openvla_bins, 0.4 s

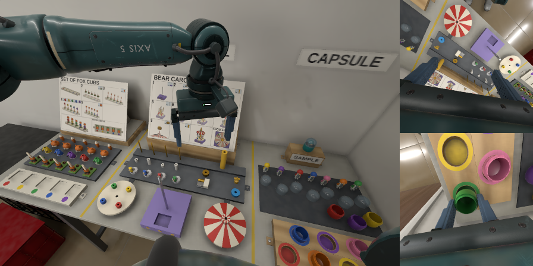R 522 384 439, 0 77 64, 23 -62 75, 43. L 9 11 405, 0 77 64, -98 11 -13, 110. Base. Head -10 40. Camera 630, 0 -77 -64

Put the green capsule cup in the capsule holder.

128 140 138 128 128 128 87 128 128 128 128 128 128 255 128 128 128 128 128
